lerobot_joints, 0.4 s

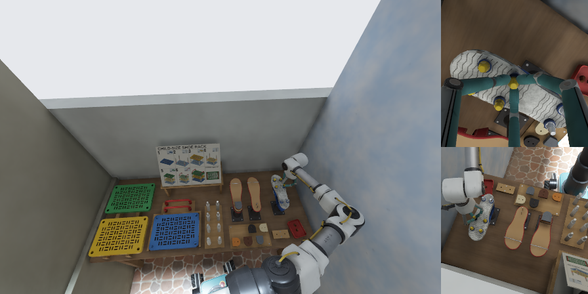R joints 49 76 -62 85 82 -77 -161, 478 -628 957, 0 0 -100, -98 20 0, 11, tips 0 -13 199, 9 5 199, -10 5 199. Torso joints 511. Base. Camera 50 -35 2033, 63 -18 -75, -28 -96 -1
{"j1.pos": 49.1, "j2.pos": 76.3, "j3.pos": -61.9, "j4.pos": 85.3, "j5.pos": 81.7, "j6.pos": -77.3, "j7.pos": -160.8, "grip.pos": 6, "thumb_x.pos": 0.0, "thumb_y.pos": -13.0, "thumb_z.pos": 198.7, "index_x.pos": 9.2, "index_y.pos": 4.6, "index_z.pos": 198.9, "middle_x.pos": -10.4, "middle_y.pos": 5.5, "middle_z.pos": 198.8, "t1.pos": 511.0, "forward.pos": 0.0, "left.pos": 0.0, "turn_left.pos": 0.0}

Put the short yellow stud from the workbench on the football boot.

{"j1.pos": 48.7, "j2.pos": 76.3, "j3.pos": -62.0, "j4.pos": 85.2, "j5.pos": 81.6, "j6.pos": -76.8, "j7.pos": -160.8, "grip.pos": 0, "thumb_x.pos": 0.0, "thumb_y.pos": -7.2, "thumb_z.pos": 197.2, "index_x.pos": 1.1, "index_y.pos": -0.1, "index_z.pos": 195.8, "middle_x.pos": -2.2, "middle_y.pos": 0.8, "middle_z.pos": 195.8, "t1.pos": 511.0, "forward.pos": -0.1, "left.pos": 0.0, "turn_left.pos": 0.0}
